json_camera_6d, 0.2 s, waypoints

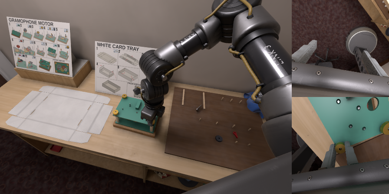R 27 105 617, -1 66 75, 48 -65 58, 23. L -510 207 266, 0 67 75, 96 -22 19, 110. Base. Head -17 48. Camera 648, 0 -67 -75
{"right": {"position": [0.027, 0.105, 0.617], "rotation": [-0.876, -0.365, 0.316, 0.483, -0.653, 0.583], "gripper": 0.023}, "left": {"position": [-0.510, 0.207, 0.266], "rotation": [-0.291, -0.713, 0.638, 0.957, -0.218, 0.192], "gripper": 0.110}, "base": [0.000, 0.000, 0.000], "head": [-0.294, 0.842]}

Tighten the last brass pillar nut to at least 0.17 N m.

{"right": {"position": [0.028, 0.106, 0.616], "rotation": [-0.517, -0.637, 0.572, 0.856, -0.383, 0.347], "gripper": 0.017}, "left": {"position": [-0.509, 0.207, 0.265], "rotation": [-0.290, -0.713, 0.638, 0.957, -0.218, 0.192], "gripper": 0.110}, "base": [0.000, 0.000, 0.000], "head": [-0.308, 0.846]}
